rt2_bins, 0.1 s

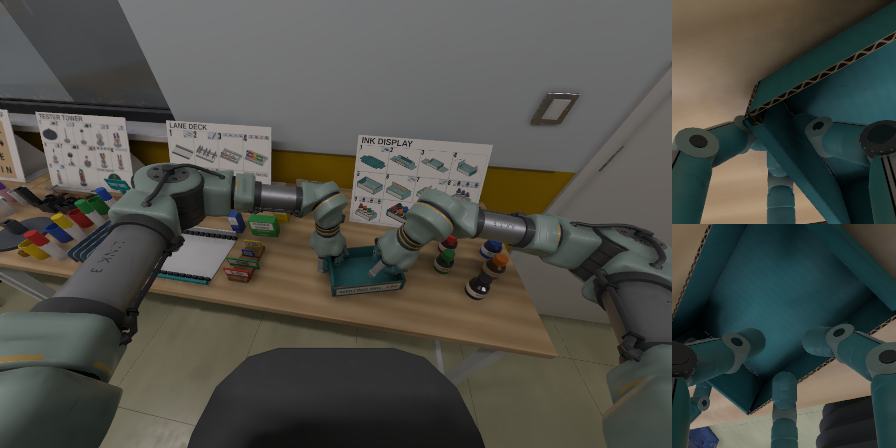R 455 -113 923, 20 26 -94, -94 -23 -27, 30, tips 0 -23 146, 20 11 147, -20 12 146. L 500 21 866, 0 0 -100, 11 -99 0, 3, tips 0 13 143, 4 -6 141, -6 -6 141. Base. Head 0 44. Camera 109 -1 1414, 72 0 -70, 0 -100 0

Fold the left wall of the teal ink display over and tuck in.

0 125 128 130 138 133 98 201 128 128 128 128 128 128 128 128 128 128 128 128 128 128 128 214 128 128 128 128 128 128 128 128 128 128 128 128 128 128
